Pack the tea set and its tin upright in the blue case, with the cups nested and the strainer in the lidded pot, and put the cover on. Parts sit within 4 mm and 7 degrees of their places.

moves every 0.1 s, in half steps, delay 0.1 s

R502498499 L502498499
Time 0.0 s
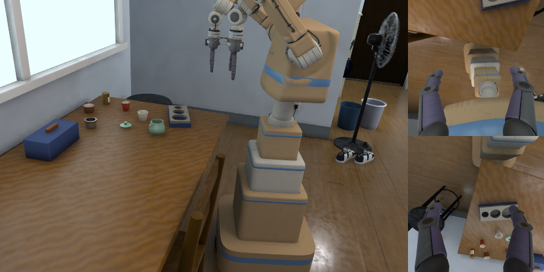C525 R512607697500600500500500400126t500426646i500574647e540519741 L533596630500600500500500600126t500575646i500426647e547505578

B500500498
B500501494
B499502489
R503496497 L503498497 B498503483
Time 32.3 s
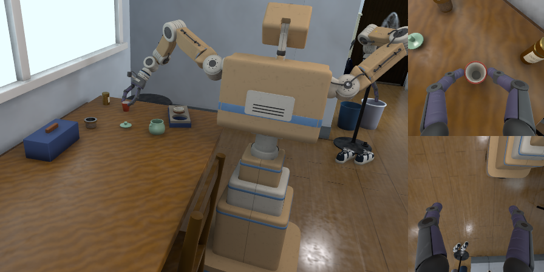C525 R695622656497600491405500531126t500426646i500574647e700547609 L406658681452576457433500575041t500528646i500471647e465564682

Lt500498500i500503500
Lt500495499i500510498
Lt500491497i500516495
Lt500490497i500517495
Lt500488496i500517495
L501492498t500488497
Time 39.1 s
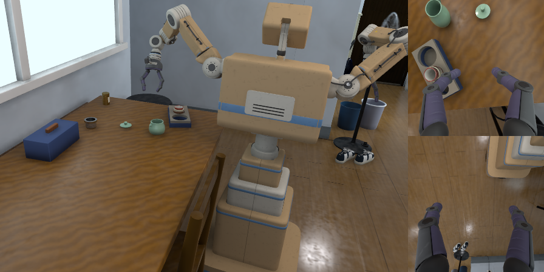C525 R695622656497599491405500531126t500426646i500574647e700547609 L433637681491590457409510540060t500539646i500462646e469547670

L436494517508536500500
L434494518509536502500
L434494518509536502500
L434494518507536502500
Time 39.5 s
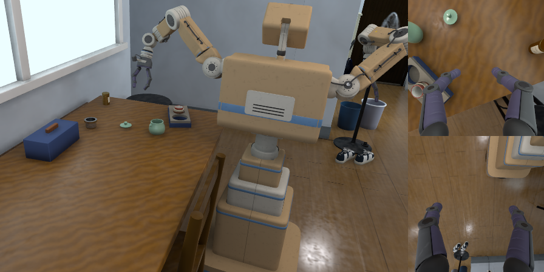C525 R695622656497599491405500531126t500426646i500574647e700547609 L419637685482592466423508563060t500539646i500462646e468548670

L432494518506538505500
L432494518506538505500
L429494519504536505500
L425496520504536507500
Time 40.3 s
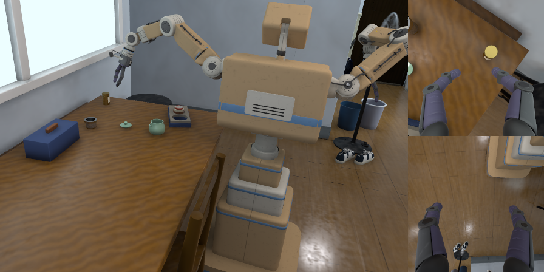C525 R694622656497600491405500531126t500426646i500574647e700547609 L386637696463592486467501594060t500539646i500462646e460561674

L448512514500520508500
L463518509500514506500
L481524506
L492524500502502501500
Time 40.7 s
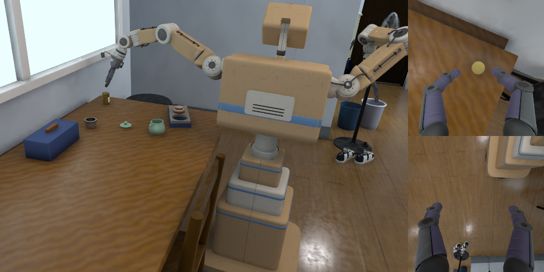C525 R695622656497600491405500531126t500426646i500574647e700547609 L376641699458590490479501598060t500539646i500462646e457569675

L498514499
hold
hold
hold
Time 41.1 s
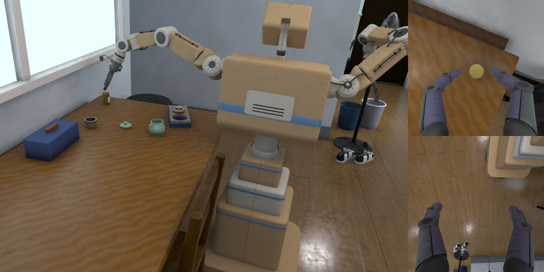C525 R695622656497600491405500531126t500426646i500574647e700547609 L375644699458590491479500598060t500539646i500462646e456571675

hold
hold
L503496497
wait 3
L501510498t500495500i500505500
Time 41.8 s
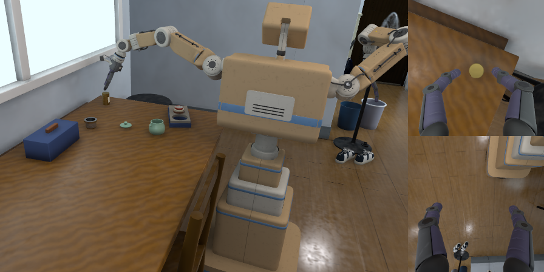C525 R695622656497599491405500531126t500426646i500574647e700547609 L375644699458590491479500598060t500539646i500462646e456570675

L501526498500502500500
L501534498t500495500i500505500
L503534497t500495500i500505500
L501528498t500495500i500505500
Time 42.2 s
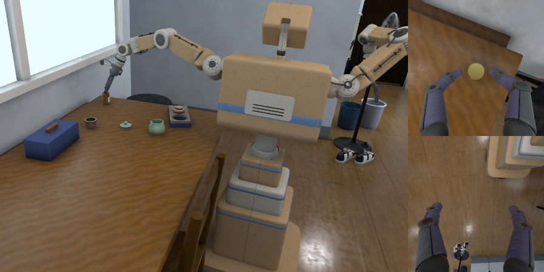C525 R694622656497600491405500531126t500426646i500574647e700547609 L375651699458590491480500598049t500533646i500467646e455574675

L501522498t500495500i500505500
Lt500495500i500505500
Lt500495500i500505500
Lt500495500i500505500
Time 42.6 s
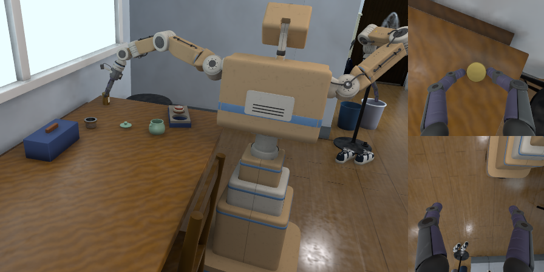C525 R694622656497600491405500531126t500426646i500574647e700547609 L375654699458590491480500598037t500527646i500473647e455576675

Lt500495500i500505500
Lt500496498i500507498
L501498498t500491497i500514496
Lt500487496i500520493
Lt500487496
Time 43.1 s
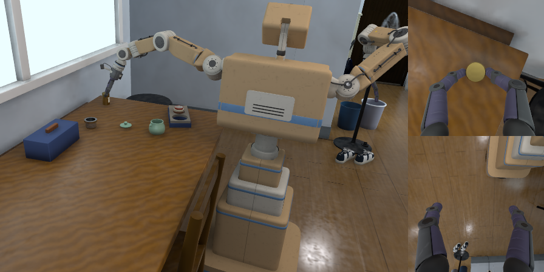C525 R695622656497600491405500531126t500426646i500574647e700547609 L375655699458590491480500598033t500525646i500475646e455576675

L503492497t500486496i500520494
L503478497
L508462498501496502500t500487496
L523452493499488502500
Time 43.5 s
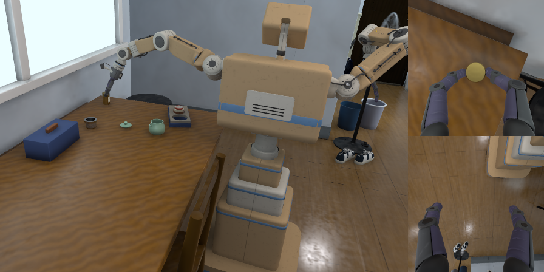C525 R694622656497599491405500531126t500426646i500574647e700547609 L375652699458590491480500598033t500524646i500475646e455573675

L539448492500480500500
L553454490500472500500
L563464487500466500500
L571474485499464498500
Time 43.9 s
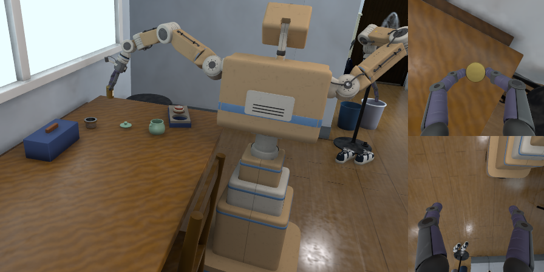C525 R695622656497600491405500531126t500426646i500574647e700547609 L384643698459590484464499593032t500524646i500475646e461562676

L573480486499462498500
L575484486500462500500
L577486485500464500500
L576488483499464498500
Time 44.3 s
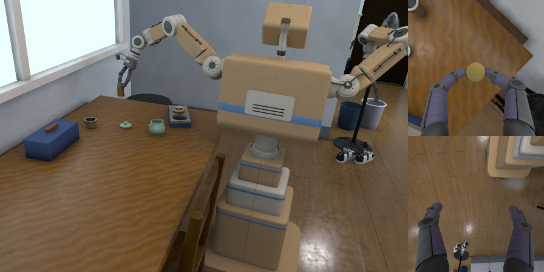C525 R695622656497599490405500531126t500426646i500574647e700547609 L400639695464590474440499580032t500524646i500475646e467554676

L578490483499462498500
L581492484499462498500
L581492484499462498500
L583494484499462498500
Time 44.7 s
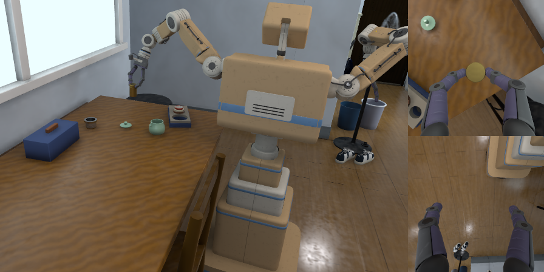C525 R695622656497599491405500531126t500426646i500574647e700547609 L417637692473590466420499561032t500524646i500475646e470550675

L583492484499464498500
L583492484499462498500
L585494483499462498500
L585494485499462498500
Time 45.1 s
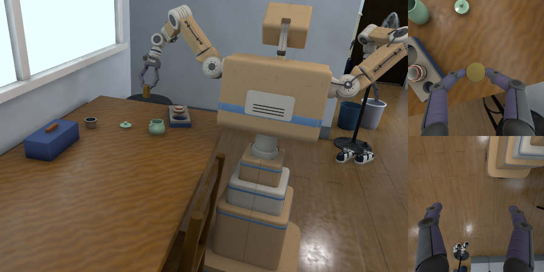C525 R695622656497599490405500531126t500426646i500574647e700547609 L435636688483590460407499536032t500524646i500475646e471546672

L583494486499462498500
L583496486499462498500
L581498486499464498500
L580500489502464499500
